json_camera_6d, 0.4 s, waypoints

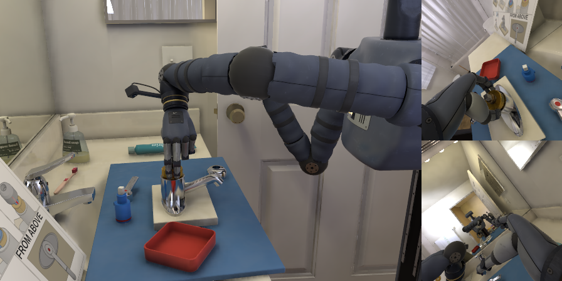R -31 -181 1095, -60 30 -74, -77 -46 44, 96, tips 15 -12 123, 21 106 124, 4 106 125, -13 107 122, -28 104 102. L -89 65 904, 1 95 31, -14 -30 94, 42, tips 14 -18 124, 23 -75 125, 6 -76 125, -10 -43 56, -22 -42 51. Base. Camera 453, -1 -95 -31
{"right": {"position": [-0.031, -0.181, 1.095], "rotation": [0.206, -0.838, -0.505, -0.773, -0.456, 0.442], "gripper": 0.096, "thumb": [0.015, -0.012, 0.123], "index": [0.021, 0.106, 0.124], "middle": [0.004, 0.106, 0.125], "ring": [-0.013, 0.107, 0.122], "little": [-0.028, 0.104, 0.102]}, "left": {"position": [-0.089, 0.065, 0.904], "rotation": [-0.990, 0.049, -0.129, -0.138, -0.303, 0.943], "gripper": 0.042, "thumb": [0.014, -0.018, 0.124], "index": [0.023, -0.075, 0.125], "middle": [0.006, -0.076, 0.125], "ring": [-0.010, -0.043, 0.056], "little": [-0.022, -0.042, 0.051]}, "base": [0.000, 0.000, 0.000]}

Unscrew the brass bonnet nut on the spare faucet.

{"right": {"position": [-0.031, -0.181, 1.094], "rotation": [0.206, -0.838, -0.506, -0.773, -0.456, 0.441], "gripper": 0.096, "thumb": [0.015, -0.012, 0.123], "index": [0.021, 0.106, 0.124], "middle": [0.004, 0.106, 0.125], "ring": [-0.013, 0.107, 0.122], "little": [-0.028, 0.104, 0.102]}, "left": {"position": [-0.089, 0.066, 0.899], "rotation": [-0.998, -0.005, 0.060, 0.058, -0.302, 0.952], "gripper": 0.047, "thumb": [0.014, -0.015, 0.125], "index": [0.023, -0.078, 0.125], "middle": [0.006, -0.079, 0.125], "ring": [-0.010, -0.043, 0.056], "little": [-0.021, -0.041, 0.051]}, "base": [0.000, 0.000, 0.000]}
